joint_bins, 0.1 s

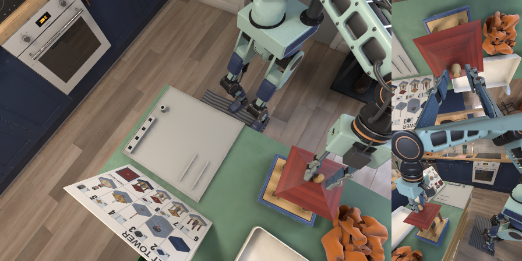R joints -43 42 30 59 -35 69 48, 437 558 299, 32 15 -94, -42 91 0, 40. Torso joints 405. Base. Camera 679 473 879, -13 -35 -93, -78 62 -13

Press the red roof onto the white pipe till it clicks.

128 128 128 128 128 128 128 74 128 128 128 128
